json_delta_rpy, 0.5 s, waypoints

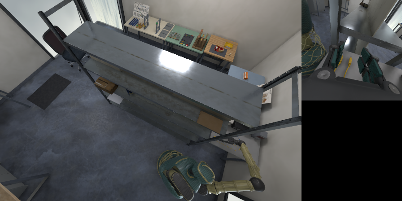R 710 -13 99, -47 79 -40, 86 51 -1, 50. Base. Camera -221 441 1776, 26 33 -91, 80 -60 2

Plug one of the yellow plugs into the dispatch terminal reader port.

{"arm": {"position": {"x": -2.8, "y": 11.4, "z": -18.0}, "rotation": {"roll": 0.1, "pitch": 0.1, "yaw": 5.1}}}
